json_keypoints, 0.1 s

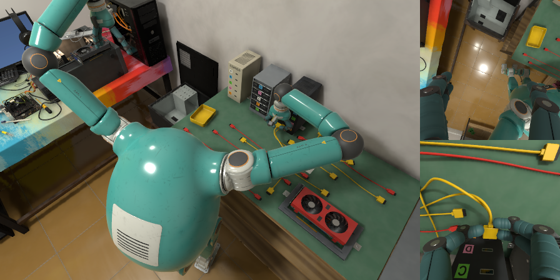R 484 -282 871, 15 -4 -99, 20 98 0, 15, tips 0 -18 129, 12 12 128, -12 17 131. L 329 389 1221, 0 0 -100, 0 -100 0, 126, tips 0 75 145, 12 -74 147, -12 -74 147. Base. Camera -296 -333 1722, 55 28 -79, 41 -91 -4
{"right": {"points": [466.1, -278.2, 989.9, 480.4, -299.8, 871.4, 487.6, -265.2, 871.2], "thumb": [0.0, -17.6, 129.1], "index": [11.5, 12.3, 128.3], "middle": [-11.5, 17.3, 131.3]}, "left": {"points": [328.8, 389.4, 1340.6, 328.9, 316.3, 1220.6, 328.8, 462.4, 1220.5], "thumb": [0.0, 75.1, 145.4], "index": [11.5, -74.1, 146.5], "middle": [-11.5, -74.1, 146.5]}, "base": [0.0, 0.0, 0.000]}

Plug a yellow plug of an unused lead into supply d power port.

{"right": {"points": [483.5, -283.7, 985.9, 498.7, -298.9, 867.4, 503.8, -278.9, 867.3], "thumb": [0.0, -10.5, 125.4], "index": [11.5, 10.7, 127.7], "middle": [-11.5, 6.4, 126.3]}, "left": {"points": [328.8, 389.2, 1340.7, 328.9, 316.1, 1220.7, 328.9, 462.2, 1220.7]}}
